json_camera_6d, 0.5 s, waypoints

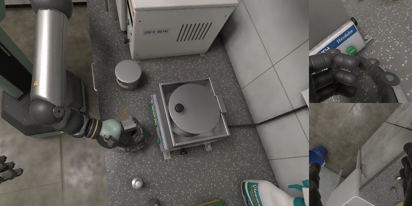R -342 185 361, -13 35 93, 54 -76 36, 126, tips 0 -75 145, 23 74 147, 0 74 147, -23 74 147. L -45 132 629, 84 34 42, -41 91 9, 0, tips 0 0 145, 23 -11 108, 0 -12 109, -23 -11 108. Camera 1547, 13 -35 -93
{"right": {"position": [-0.342, 0.185, 0.361], "rotation": [-0.828, -0.554, 0.087, 0.544, -0.757, 0.362], "gripper": 0.126, "thumb": [0.000, -0.075, 0.145], "index": [0.023, 0.074, 0.147], "middle": [0.000, 0.074, 0.147], "ring": [-0.023, 0.074, 0.147]}, "left": {"position": [-0.045, 0.132, 0.629], "rotation": [0.349, 0.250, -0.903, -0.415, 0.905, 0.090], "gripper": 0.000, "thumb": [0.000, 0.000, 0.145], "index": [0.023, -0.011, 0.108], "middle": [0.000, -0.012, 0.109], "ring": [-0.023, -0.011, 0.108]}}

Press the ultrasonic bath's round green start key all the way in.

{"right": {"position": [-0.342, 0.185, 0.361], "rotation": [-0.828, -0.553, 0.089, 0.544, -0.756, 0.363], "gripper": 0.126, "thumb": [0.000, -0.075, 0.145], "index": [0.023, 0.074, 0.147], "middle": [0.000, 0.074, 0.147], "ring": [-0.023, 0.074, 0.147]}, "left": {"position": [-0.094, 0.115, 0.547], "rotation": [0.351, 0.251, -0.902, -0.412, 0.906, 0.092], "gripper": 0.000, "thumb": [0.000, 0.000, 0.145], "index": [0.023, -0.011, 0.109], "middle": [0.000, -0.012, 0.109], "ring": [-0.023, -0.011, 0.109]}}
